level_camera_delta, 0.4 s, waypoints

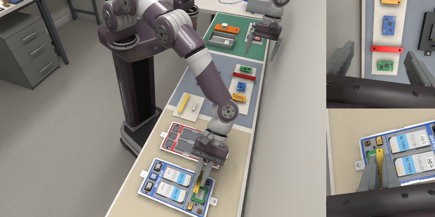R 108 632 285, -30 74 -60, -90 -1 43, 12. L 406 537 799, -11 97 -23, -88 2 48, 94. Camera 1550, 0 74 67, 100 0 0

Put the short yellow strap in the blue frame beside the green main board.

R501517474498494500497 L500500500500500500500
